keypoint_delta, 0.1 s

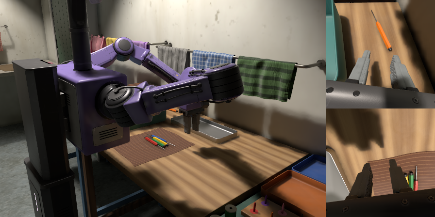R 111 444 1058, 0 100 0, -79 0 -61, 34. L 61 469 1462, -18 67 72, 96 -4 29, 40. Base. Camera 536, 0 32 95, 100 1 0

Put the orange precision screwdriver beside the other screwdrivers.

R500500500 L495524528500482514500486515 B500500500
